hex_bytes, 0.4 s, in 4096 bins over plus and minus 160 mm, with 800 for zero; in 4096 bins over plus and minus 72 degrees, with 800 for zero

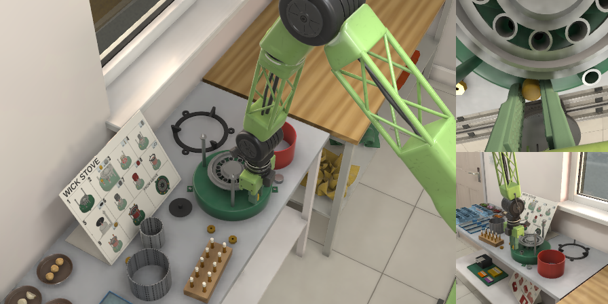R 80 1395 1055, 0 100 0, 51 0 86, 19. Base. Camera 1445, 0 75 66, 100 0 0

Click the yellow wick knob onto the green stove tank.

7FF801819800800800AB4800800800
